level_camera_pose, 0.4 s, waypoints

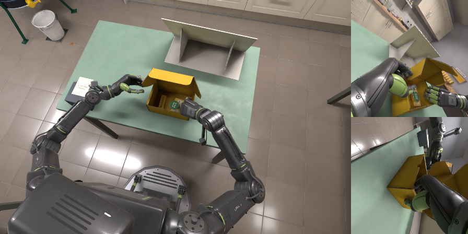R 35 852 350, 14 81 57, -97 0 24, 4, tips 14 35 124, 20 55 125, 4 55 125, -13 54 122, -28 52 109. L -183 769 425, 96 14 -23, -23 -3 -97, 28, tips 15 -25 125, 21 -68 126, 4 -68 125, -13 -69 121, -27 -71 109. Base. Camera 909, -4 94 34, 100 4 0
R509713337514581557403500524004t500500500i500500500m500500500r500500500l500500500 L454692356596514477477497403028t500500500i500500500m500500500r500500500l500500500 B500500500

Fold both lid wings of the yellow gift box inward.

R509713337514581557403499524000t500524490i500487495m500496497r501495498 L461692354596514476477497403027i500500499
